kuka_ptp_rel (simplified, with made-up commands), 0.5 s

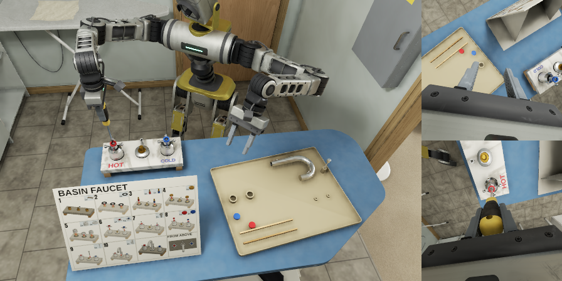R joints 111 22 -96 60 -74 102 -79, 545 -153 294, 0 0 -100, 88 47 0, 31. L joints 106 67 -82 102 -90 84 22, 498 319 297, 46 -11 -88, -24 -97 0, 50. Torso joints 432. Base. Camera 1108 427 1040, -61 -20 -76, -36 93 5

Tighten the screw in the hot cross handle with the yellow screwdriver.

R: PTP_REL {A1 -1.29, A2 -0.37, A3 2.61, A4 -0.69, A5 -2.08, A6 1.24, A7 -57.67}
R: GRIP(21.5)
L: PTP_REL {A1 0.12, A2 -0.07, A3 0.06, A4 -0.10, A5 0.07, A6 0.15, A7 -0.02}
SET_torso({t1 -1.1})
